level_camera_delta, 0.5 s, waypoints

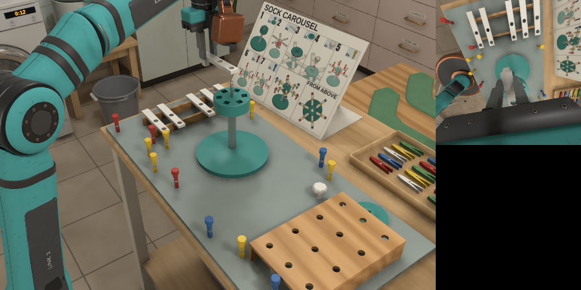R -39 519 1070, 3 100 -4, 83 0 56, 22. Camera 807, -2 61 79, 100 3 0

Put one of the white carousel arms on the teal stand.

R582504389504499503478
